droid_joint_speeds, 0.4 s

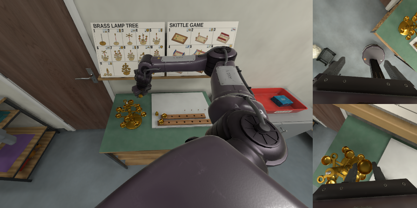R joints 94 56 -103 98 -63 -17 133, 582 -282 243, 41 -3 -91, -6 -100 1, 40. L joints 162 38 -136 111 -81 49 144, 416 232 501, 0 0 -100, 0 -100 0, 110. Torso joints 846. Base. Head -39 50. Camera 116 -49 753, 50 -40 -77, -62 -78 0

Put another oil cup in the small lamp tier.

[0.03, -0.61, 0.02, -0.40, -0.02, 0.13, -0.02, 0.99, 0.01, -0.01, 0.00, -0.01, -0.01, 0.01, -0.01, 0.00, -0.005, 0.000, 0.000, 0.000, 0.00, 0.00]
